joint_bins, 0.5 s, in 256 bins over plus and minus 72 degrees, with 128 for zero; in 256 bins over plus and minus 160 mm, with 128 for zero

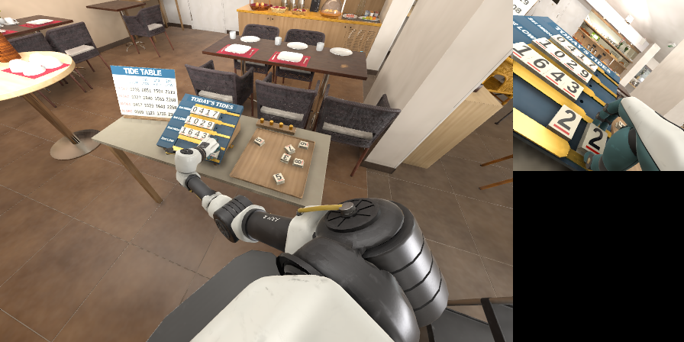R joints 39 -7 42 -70 -63 88, 651 -285 69, 22 -38 -90, 45 -78 44, 39, tips 15 19 124, 24 73 126, 6 73 125, -10 43 56, -22 42 51. Torso joints 359. Base. Head -40 50. Camera 65 -52 674, 47 -41 -78, -64 -77 2

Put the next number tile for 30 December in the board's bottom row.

132 129 127 142 126 120 65 128 128 128 128 128 128 128 128 128 128 128 128 128 128 128 128 128 128 128 128 128
